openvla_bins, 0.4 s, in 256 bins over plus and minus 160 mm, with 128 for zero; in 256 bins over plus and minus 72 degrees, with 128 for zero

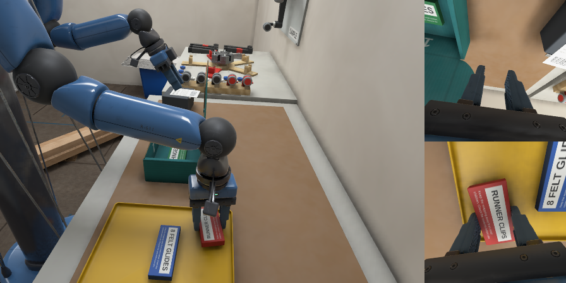R -6 182 605, -6 85 53, -99 3 -15, 49. L -120 -200 926, 47 76 46, 3 -53 85, 34. Base. Camera 512, 5 -85 -53

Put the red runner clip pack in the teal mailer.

129 102 112 128 128 128 124 128 128 128 128 128 128 93 128 128 128
